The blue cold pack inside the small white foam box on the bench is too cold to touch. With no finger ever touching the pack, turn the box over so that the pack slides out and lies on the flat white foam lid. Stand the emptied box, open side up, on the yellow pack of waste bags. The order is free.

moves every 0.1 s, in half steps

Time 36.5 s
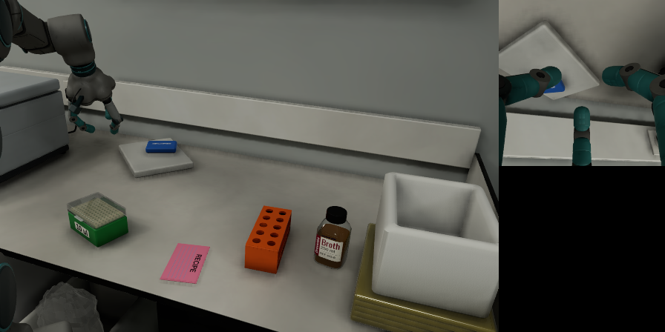C525 R401595528504591541418480553054t500463679i532518679m468518679e406514394

done
